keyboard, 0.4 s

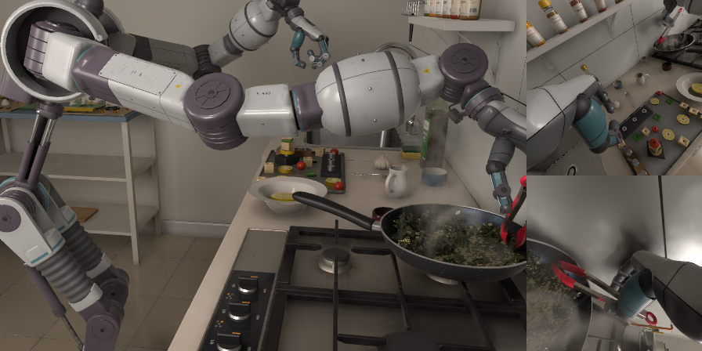R 427 301 759, -17 82 -55, 95 -2 -32, 22, tips 24 32 153, 29 76 153, 6 73 152. L 145 185 1613, -7 99 -16, -90 1 44, 7, tips 24 -38 133, 26 -78 135, 9 -54 93. Base. Camera 480, 0 32 95, 100 0 0

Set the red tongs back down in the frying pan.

R> a40 r11 w4 k1 x15 thumb 0 -1 0 middle 0 -2 -1 B 1 0 0.0
